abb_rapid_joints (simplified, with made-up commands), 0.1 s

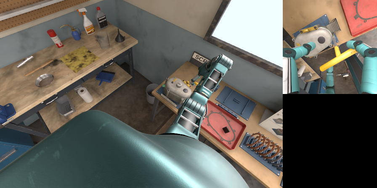R joints -8 48 65 16 -77 156, 665 116 281, 0 -1 -100, -83 -55 1, 78, tips 0 -48 152, 47 27 152, -33 19 151. Torso joints 829. Base. Camera 77 51 888, 36 37 -86, 72 -69 0
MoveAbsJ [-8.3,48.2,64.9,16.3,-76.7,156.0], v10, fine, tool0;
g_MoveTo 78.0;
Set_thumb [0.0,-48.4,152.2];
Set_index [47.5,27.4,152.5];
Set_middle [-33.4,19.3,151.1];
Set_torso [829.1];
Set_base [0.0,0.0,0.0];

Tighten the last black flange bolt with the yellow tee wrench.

MoveAbsJ [-7.3,49.2,66.1,20.5,-80.4,150.6], v200, fine, tool0;
g_MoveTo 63.0;
Set_thumb [0.0,-49.2,152.2];
Set_index [55.3,31.8,151.7];
Set_middle [-15.0,8.5,144.1];
Set_base [0.1,0.0,0.0];
